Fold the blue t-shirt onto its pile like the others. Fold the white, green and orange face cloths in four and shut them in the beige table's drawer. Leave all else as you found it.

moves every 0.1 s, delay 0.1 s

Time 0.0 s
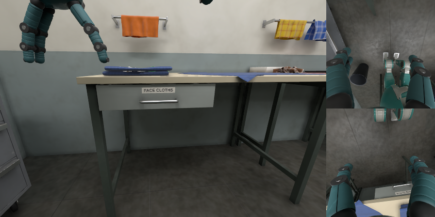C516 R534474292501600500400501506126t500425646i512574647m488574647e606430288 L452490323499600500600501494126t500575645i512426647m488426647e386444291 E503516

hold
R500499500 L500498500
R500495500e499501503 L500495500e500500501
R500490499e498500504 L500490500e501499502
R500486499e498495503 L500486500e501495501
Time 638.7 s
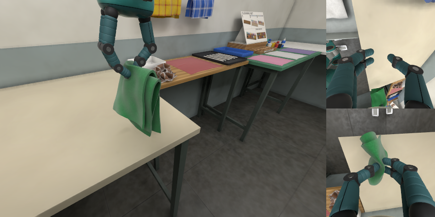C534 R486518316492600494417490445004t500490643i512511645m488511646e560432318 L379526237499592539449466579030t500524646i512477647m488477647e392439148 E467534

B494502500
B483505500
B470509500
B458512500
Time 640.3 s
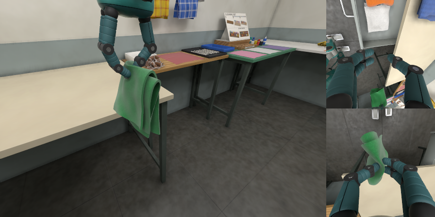C534 R486518316492600495417490445004t500490643i512511645m488511646e560432318 L379526237499592539449465579030t500524646i512477647m488477647e392440148 E467534

B500508500
B499511501
B499514501
B499516500
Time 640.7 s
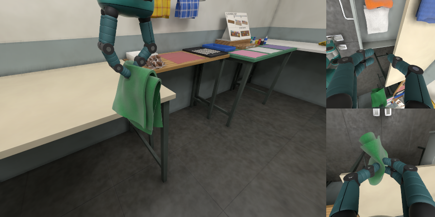C534 R486518316492600494417490445004t500490643i512511645m488511646e560432318 L379525237499592539449466579030t500524646i512477647m488477647e392439148 E467534

B499519500
B499521500
B499523500
B499525500
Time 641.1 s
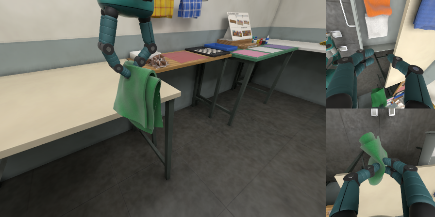C534 R486518316492600494417490445004t500490643i512511645m488511646e560432318 L379526237499592539449466579030t500524646i512477647m488477647e392439148 E467534

B500527500
B500528501
B499530501
B499532500
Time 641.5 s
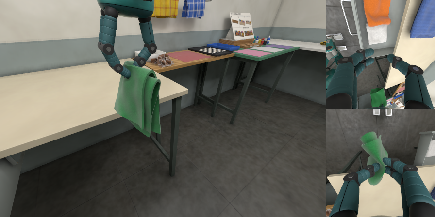C534 R486518316492600494417490445004t500490643i512511645m488511646e560432318 L379526237499592539449466579030t500524646i512477647m488477647e392439148 E467534

B500534500
B500535501
B499536501
B499537500
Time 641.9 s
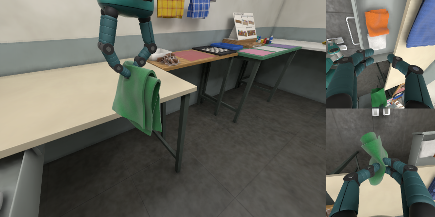C534 R486518316492600494417490445004t500490643i512511645m488511646e560432318 L379526237499592539449466579030t500524646i512477647m488477647e392439148 E467534

B499538500
B499539500
B499539501
B499539501
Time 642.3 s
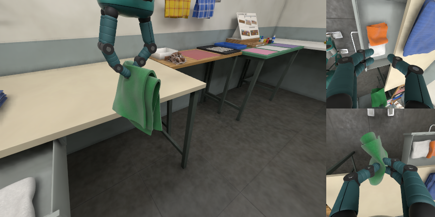C534 R486518316492600494417490445004t500490643i512511645m488511646e560432318 L379526237499592539449466579030t500524646i512477647m488477647e392439148 E467534

B499539500
B500539500
B500539501
B499538501
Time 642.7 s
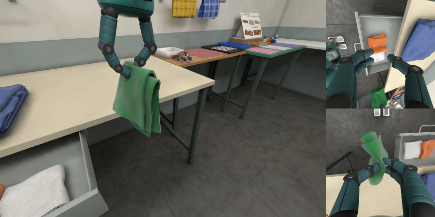C534 R486518316492600494417490445004t500490643i512511645m488511646e560432318 L379526237499592539449466579030t500524646i512477647m488477647e392439148 E467534

B499538500
B499537500
B499536500
B499534501
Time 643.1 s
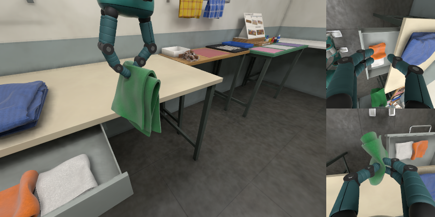C534 R486518316492600494417490445004t500490643i512511645m488511646e560432318 L379526237499592539449466579030t500524646i512477647m488477647e392439148 E467534

B500533501
B500532500
B499530500
B499528500
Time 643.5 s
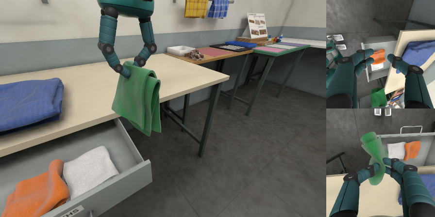C534 R486518316492600494417490445004t500490643i512511645m488511646e560432318 L379526237499592539449466579030t500524646i512477647m488477647e392439148 E467534

B500526500
B500524500
B499522501
B499520501
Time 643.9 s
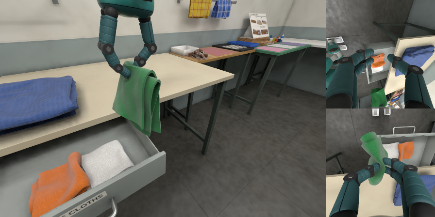C534 R486518316492600495417490445004t500490643i512511645m488511646e560432318 L379526237499592539449466579030t500524646i512477647m488477647e392439148 E467534

B500517500
B500515500
B500513500
B500510500
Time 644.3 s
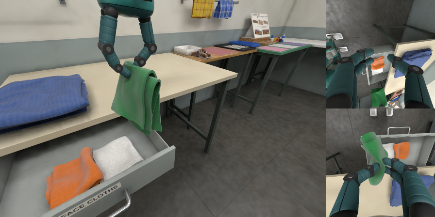C534 R486518316492600495417490445004t500490643i512511645m488511646e560432318 L379526237499592539449466579030t500524646i512477647m488477647e392439148 E467534

B500507500
B500504500
hold
hold
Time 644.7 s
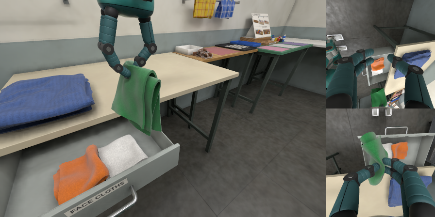C534 R486518316492600495417490445004t500490643i512511645m488511646e560432318 L379526237499592539449466579030t500524646i512477647m488477647e392439148 E467534

hold
hold
hold
E501500
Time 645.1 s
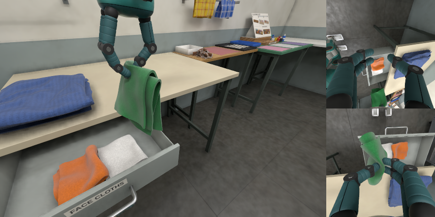C534 R486518316492600494417490445004t500490643i512511645m488511646e560432318 L379526237499592539449466579030t500524646i512477647m488477647e392439148 E467534

E516500
E545500
E578500
E604500
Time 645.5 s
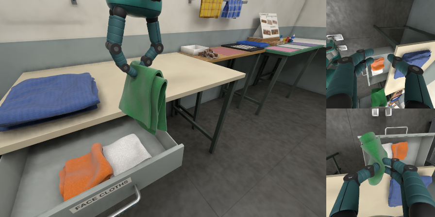C534 R492518317492600495413490451004t500490643i512511645m488511646e566432314 L380526245501592539454466582030t500524646i512477647m488477647e387439155 E471534

E614500
E605500
E577500
hold
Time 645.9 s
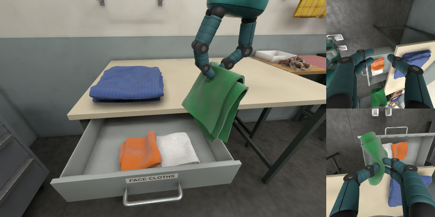C534 R532518312490600499401490495004t500490643i512511645m488511646e597432276 L400526297519592535495466594030t500524646i512477647m488477647e366439214 E497534

hold
hold
hold
hold
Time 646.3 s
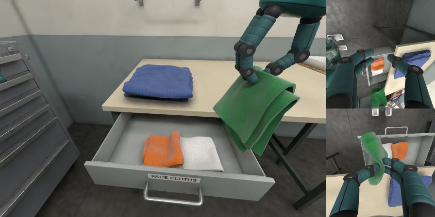C534 R544518306490600501401490509004t500490643i512511645m488511646e603432262 L411526311524592531509466593030t500524646i512477647m488477647e366439234 E505534

hold
hold
hold
hold
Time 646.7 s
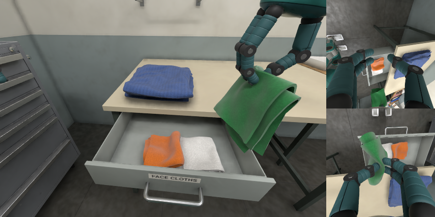C534 R544518306490600501401490509004t500490643i512511645m488511646e603432262 L411526312524592531509466593030t500524646i512477647m488477647e366439234 E506534

R499500500
R494500503
R488500506500500501500
R481501509500500502500
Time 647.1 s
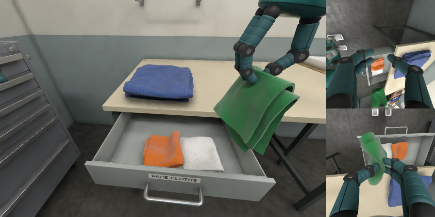C534 R543518307490600501401490509004t500490643i512511645m488511646e602432262 L411526312524592531509466593030t500524646i512477647m488477647e366439234 E506534

R476502512501500503500
R474503513501501503500
R474504512500501503500e481505513
R473504512500500503500e480505512
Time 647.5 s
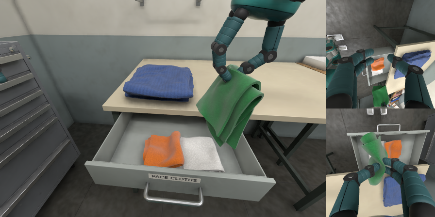C534 R534519312486599501401486510004t500490643i512511645m488511646e596435267 L411526312524592531509466593030t500524646i512477647m488477647e366439234 E506534

R473504512501500503500e481507512
R473505511501501503500e482508511
R474507510500501503500e482509511
R473505509501500504500e482508509
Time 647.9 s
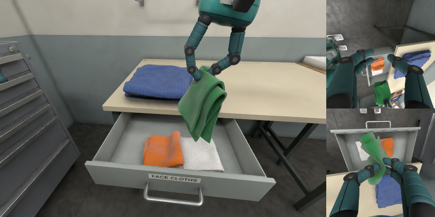C534 R522521317482598502402482510004t500490643i512511645m488511646e587438273 L411526312524592531509466594030t500524646i512477647m488477647e366439234 E506534

R472507508501500504500
R472507508501500504500
R473509507501500504500
R473508507501500505500
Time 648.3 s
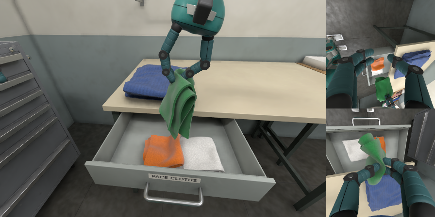C534 R509524321477597502403477510004t500491643i512511645m488511646e579443277 L411526312524592531509466593030t500524646i512477647m488477647e366439234 E506534

R474509507501500505500
R474510506500500504500e482511506
R474511506500500504500e481511505
R474512506501501505500e483514504
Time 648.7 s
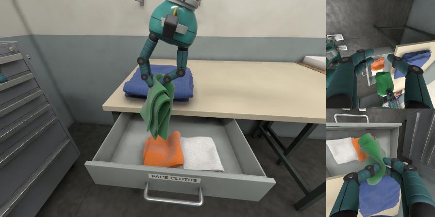C534 R497528324470595503405470510004t500491642i512512646m488511646e571448280 L411525312524592531509466593030t500524646i512477647m488477647e366439234 E506534

R474512506501501505500e485516503
R476515505501500506500e485518503
R477517504501500506500
R479518504502500507500
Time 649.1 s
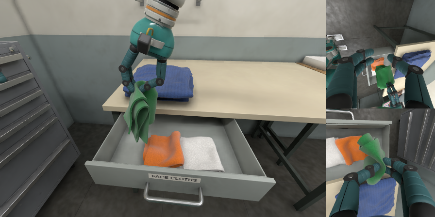C534 R486534326463593503408463510003t500491642i512512646m488511646e564456282 L411526312524592531509466593030t500524646i512477647m488477647e366439234 E506534

R480522502501500508500
R482523502501500509500
R485523503501500509500
R489521502501501508500
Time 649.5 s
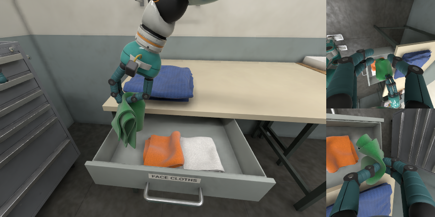C534 R476543328453588505413452509003t500491642i512512646m488511646e560467282 L411526312524592531509466593030t500524646i512477647m488477647e366439234 E506534

R493518501501501507500
R497514500501500506500
R499510500501500504500
R500505501
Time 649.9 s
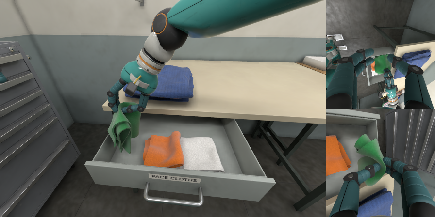C534 R473551328444582506418443509003t500491642i512512646m488512646e560477281 L411526312524592531509466593030t500524646i512477647m488477647e366439234 E506534

hold
hold
hold
hold
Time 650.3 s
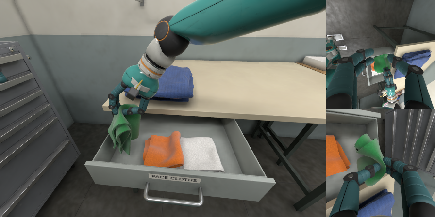C534 R473553328442581506419442509003t500492642i512512646m488512646e561478281 L411526312524592531509466593030t500524646i512477647m488477647e366439234 E506534

hold
hold
hold
hold
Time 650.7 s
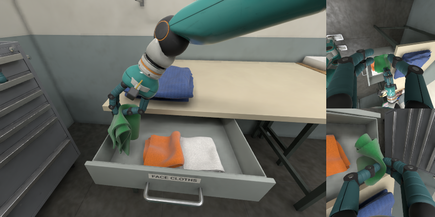C534 R473553328442581506419442509003t500492642i512512646m488512646e561478281 L411526312524592531509466593030t500524646i512477647m488477647e366439234 E506534

hold
R503501500
R505503499
R507506499500500499500e503499500
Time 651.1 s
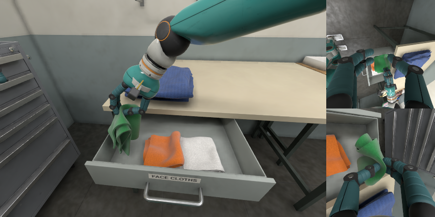C534 R474553328442582506419442509003t500492642i512512646m488512646e561478281 L411526312524592531509466593030t500524646i512477647m488477647e366439234 E506534

R507509499e502500500
R502511500500500501500
R497512500500500502500
R492510500500500503500
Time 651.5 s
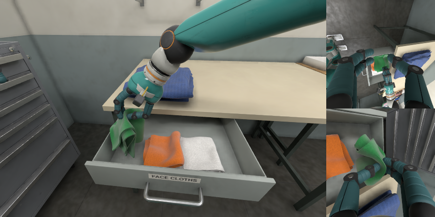C534 R475557328442581506419442509003t500492642i512512646m488512646e562480280 L411526312524592531509466593030t500524646i512477647m488477647e366439234 E506534

R490509501500500504500
R490509501501500504500
R489508501501500505500
R489508502501501506500i500479490
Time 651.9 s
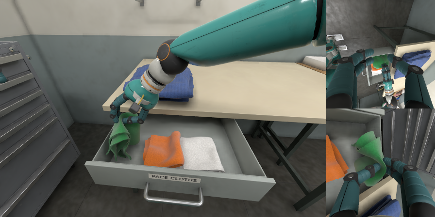C534 R471561328438578507422437508003t500492642i512512646m488512646e559486279 L411526312524592531509466593030t500524646i512477647m488477647e366439234 E506534

R491508501501501507500
R497510500501500507500t500520489
R503512499501500506500
R508512500501500505500
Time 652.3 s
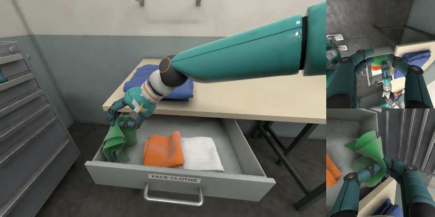C534 R468565329430571508429430507003t500492642i512512646m488512646e558494276 L411526312524592531509466593030t500524646i512477647m488477647e366439234 E506534

R510510500501500504500
R511510499500500503500
R511509499
R512508499500501501500
